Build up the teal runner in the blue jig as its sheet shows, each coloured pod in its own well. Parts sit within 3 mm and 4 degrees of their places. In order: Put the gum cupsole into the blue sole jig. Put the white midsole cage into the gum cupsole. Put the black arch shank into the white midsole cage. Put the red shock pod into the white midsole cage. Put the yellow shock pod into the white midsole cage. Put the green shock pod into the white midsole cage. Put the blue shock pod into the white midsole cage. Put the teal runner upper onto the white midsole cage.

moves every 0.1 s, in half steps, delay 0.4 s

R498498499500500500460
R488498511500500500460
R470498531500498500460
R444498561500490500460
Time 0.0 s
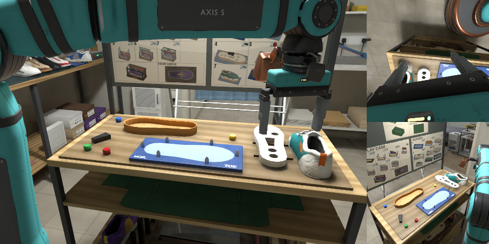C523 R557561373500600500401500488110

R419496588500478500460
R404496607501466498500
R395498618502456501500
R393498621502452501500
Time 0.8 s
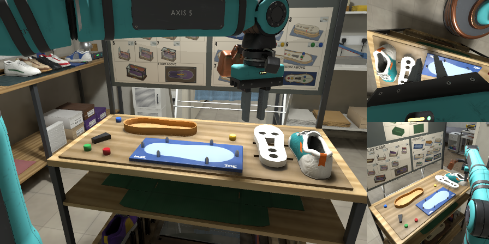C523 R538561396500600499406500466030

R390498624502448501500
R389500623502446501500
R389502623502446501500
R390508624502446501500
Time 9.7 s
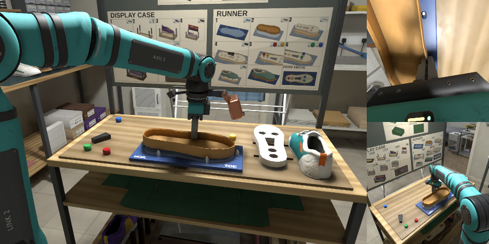C523 R509598444495600501508499600003

R497508498
hold
R497498498
hold
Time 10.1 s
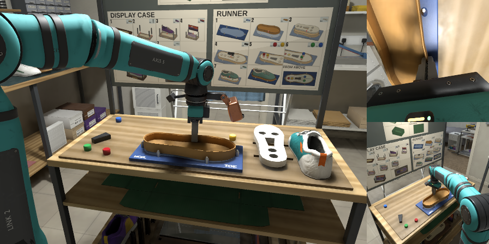C523 R510601444498600500507500600003

hold
hold
R497498498500500500531
hold
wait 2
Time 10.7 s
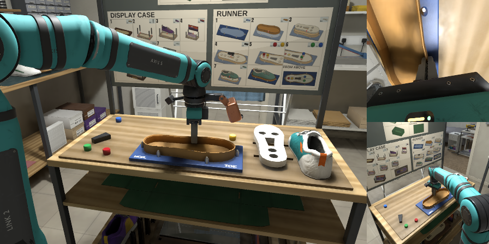C523 R509601444500600500507500600003

R499494497
R499476497
R503454499
R524434504500492500500
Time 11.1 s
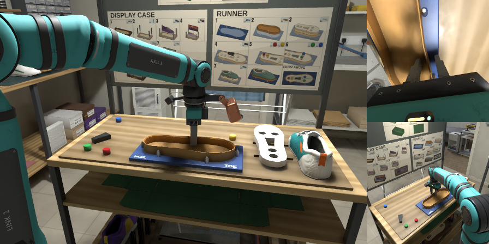C523 R509601444500600500507500600034

R551428509500480500500
R586442518500454500500
R612458523500432500500
R628474526500416500500
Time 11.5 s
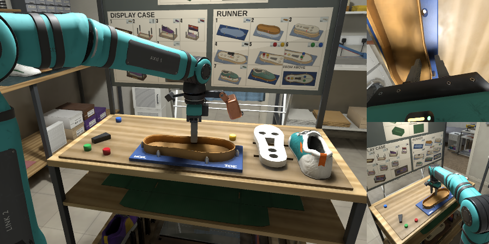C523 R510596444500600500506500600034

R637484527500410500500
R637490527501406498500
R638496526501406498500
R639498529501406498500
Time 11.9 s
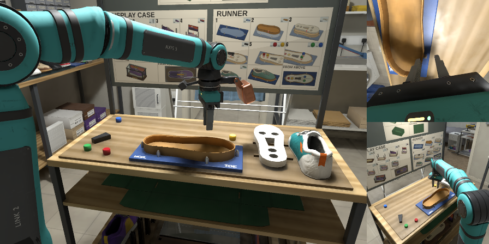C523 R526588447500600500474500597034

R640504527500406500500
R639510529500408500500
R636518526500416500500
R613530521501438498500
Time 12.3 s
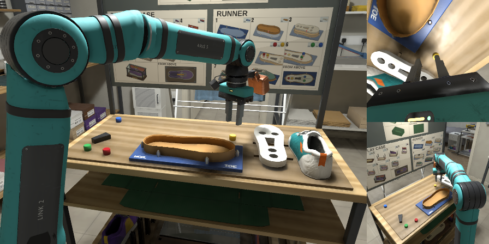C523 R549587452500600500429500570034

R586536515501462498500
R548528507
R522514503
hold
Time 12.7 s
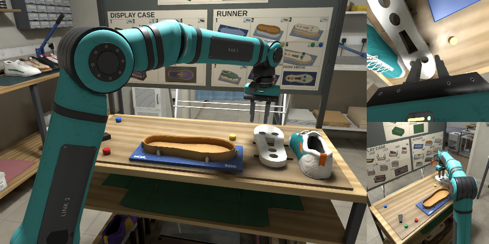C523 R572590457500600499404500529034

hold
hold
R498524499
R498548499
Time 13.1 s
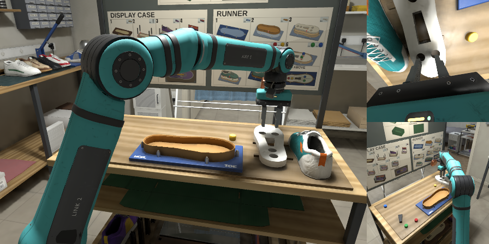C523 R578594458500600500402500522034

R498560499
R498552499
R497532498
hold
hold
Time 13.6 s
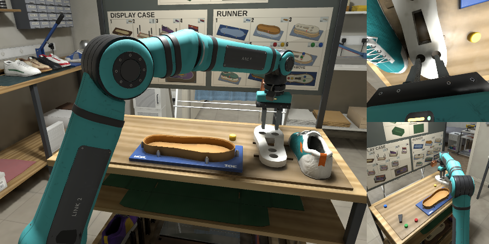C523 R578599458500600500402500522034

hold
hold
R498496499500500500476
hold
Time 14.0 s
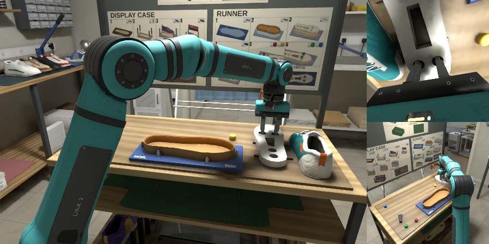C523 R578605458500600500402500522034

hold
hold
R496482495500504500500
R492456495500510500500
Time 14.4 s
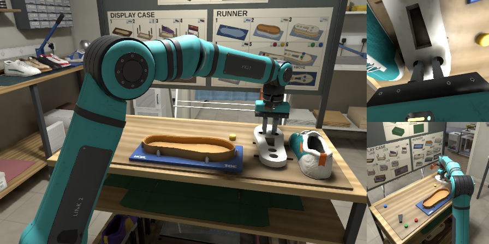C523 R578605458500600500402500522017

R475428486500526500500
R451412476500550500500
R429414463500570500500
R409428453500582500500
R396448447500586500500
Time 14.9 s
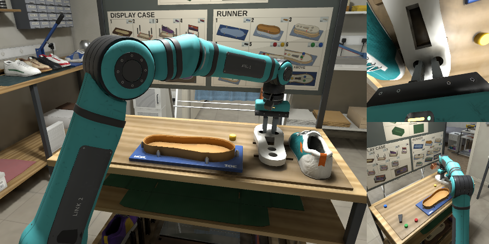C523 R577601458500600500403500525017

R388466444500588500500
R382478442500588500500
R381488441500588500500
R382494440500588500500
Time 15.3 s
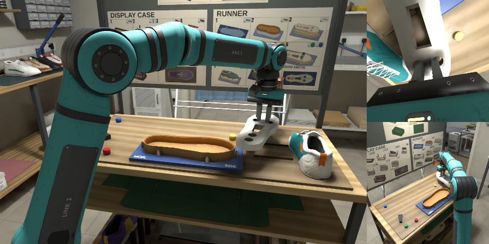C523 R566589452500600500420500560017

R383498441500588500500
R382504440499588502500
R380512439499584502500
R393522445499568502500
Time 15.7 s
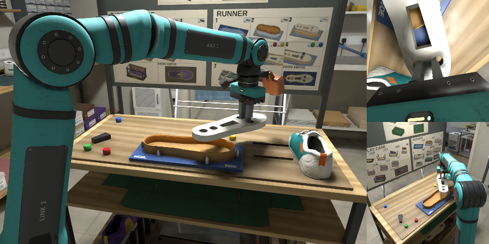C523 R547586443500600500459500591017

R414532456500544500500
R443530470499522502500
R468520484
hold
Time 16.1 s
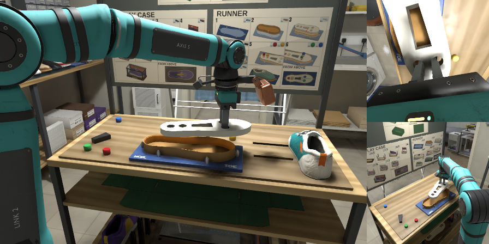C523 R528587434500600500508500600017

hold
hold
hold
R497498498
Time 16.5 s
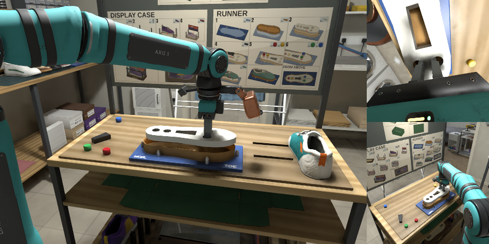C523 R519592429500600500522500598017

R497500498
R497508498
R497520498
R498528496
R498530496
R499530497
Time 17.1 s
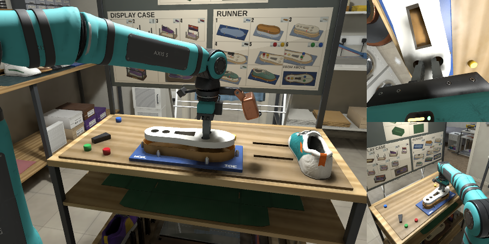C523 R518592429500600500522501598017

R498528499
R498526499
R497520498
hold
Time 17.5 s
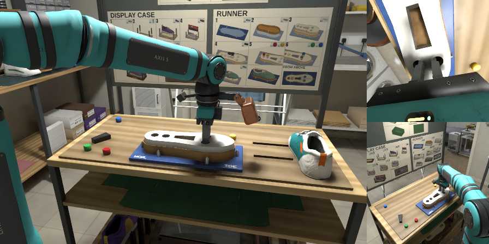C523 R518597429500600499522501598017

hold
hold
hold
R499498497500502500517
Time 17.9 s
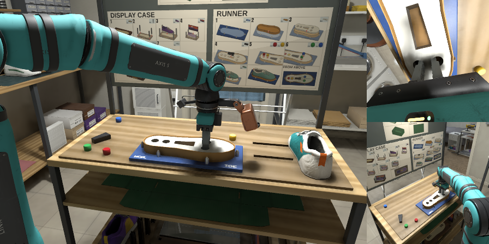C523 R518602429500600499522501598017

hold
hold
hold
hold
hold
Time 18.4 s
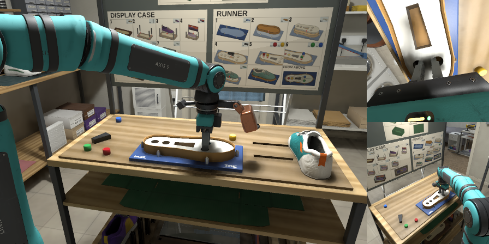C523 R518602429500600500522500597017

R498498499
hold
R498488499
R498468499
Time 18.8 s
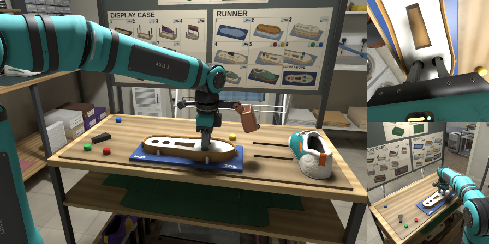C523 R518602429500600500523500597034

R490442501
R477420506
R447416516501506498500
R409426529501514498500
R377444539500520500500
R356460545500524500500
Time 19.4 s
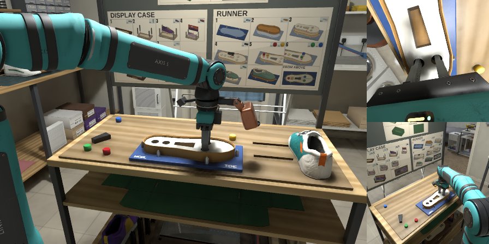C523 R517597429500600500523500597034

R349474549501526503500
R346482550502526501500
R345488552502528501500
R345494552502528501500
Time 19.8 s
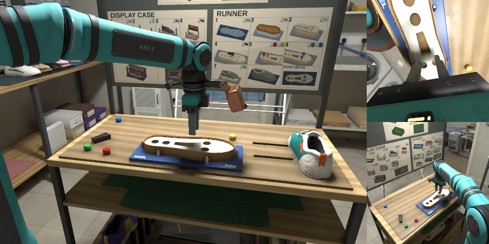C523 R503585434501600500530500595034

R343498550501528503500
R343500550501526503500
R343504550501526503500
R344506553501526503500
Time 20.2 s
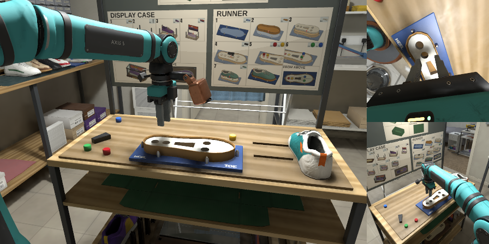C523 R478582443501600500544500590034

R346512553501526503500
R349520552501524503500
R367528542501518503500
R397536533
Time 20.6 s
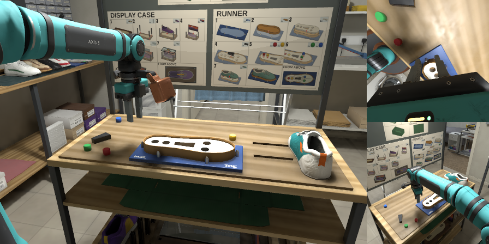C523 R453583452501600500557500582034

R435532520
R465522510501502503500
hold
hold
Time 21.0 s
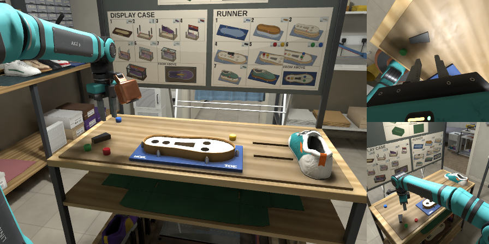C523 R430586460501600500567500574034

hold
hold
R499518497500500500540
R499538497500500500540
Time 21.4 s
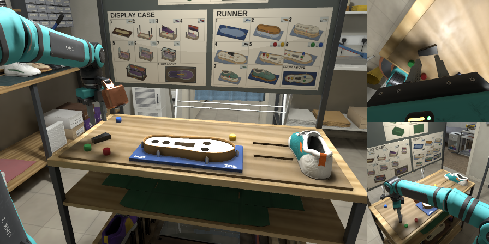C523 R424590462500600500568500573034

R499556497500500500535
R501560498
R499556497
R499548497
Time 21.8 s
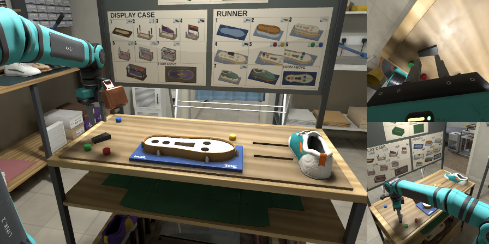C523 R424591462500600500568500573055

R499532497
hold
hold
hold
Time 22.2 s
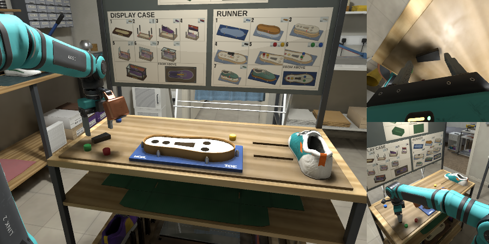C523 R424601462500600500568501573080

hold
R501498498500502500474
hold
hold
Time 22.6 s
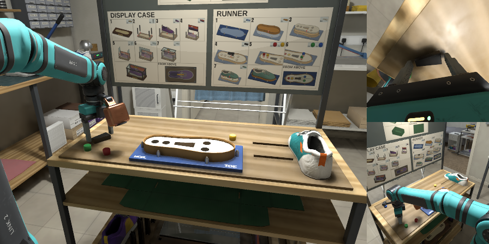C523 R424604462500600500568500573080

R498498499
R501484498
R504458498
R524430489501510498500
R556406477501526498500
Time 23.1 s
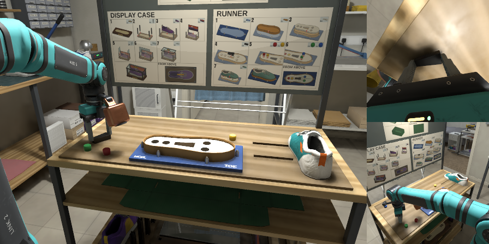C523 R424604462500600500569500572064

R591404464500544500500
R622420453500554500500
R640444446500560500500
R652464442498562499500
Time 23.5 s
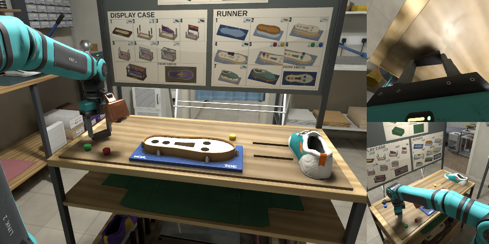C523 R426598461500600500571500570064

R656478440498564499500
R659490439499564497500
R659498439499564497500
R660504437499564497500
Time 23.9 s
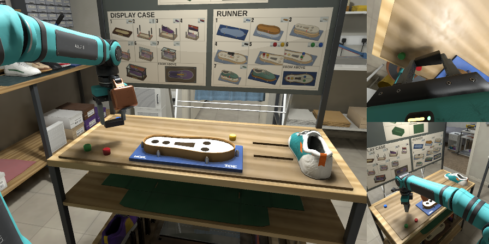C523 R445585454499600500589501546064

R659510439498562499500
R656518440498558499500
R638528446499546497500
R605538456499530497500
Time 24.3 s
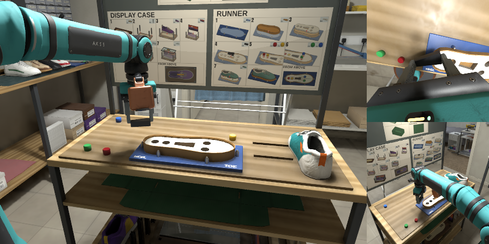C523 R470584445499600501599501512064

R566536472
R534524484
hold
hold
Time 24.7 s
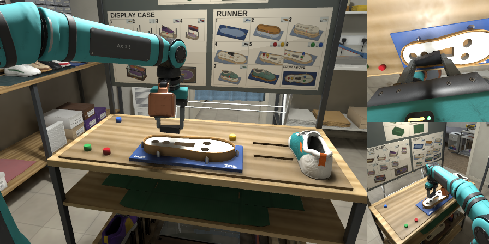C523 R495587436499600501598501482064

hold
hold
R498510499
R500524500
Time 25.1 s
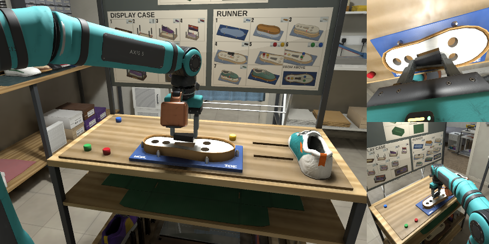C523 R501591433500600500598500478064

R500534500500502500500
R498536499
R498524496
hold
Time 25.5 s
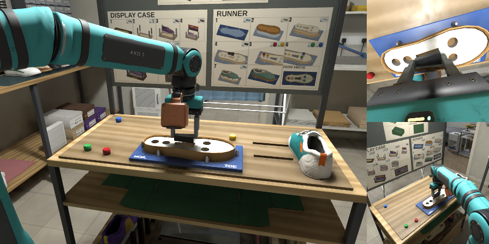C523 R501593433500600500598500478064

hold
R498498499
hold
hold
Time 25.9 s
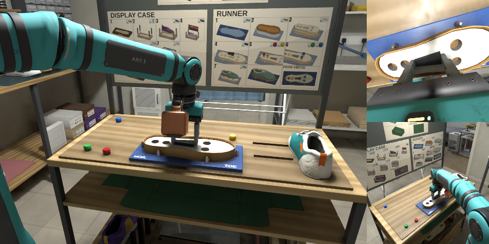C523 R501598433500600500597500477064

R498498499500500500512
hold
hold
hold
R497488498
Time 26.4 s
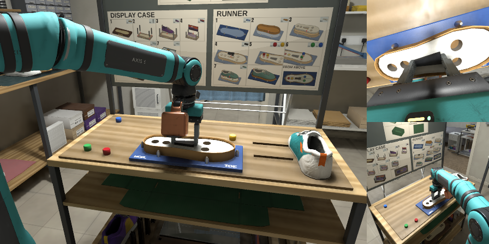C523 R501598433500600500597500477064

R495470497
R475456498500496500500
R441450500500488500500
R401456502500478500500
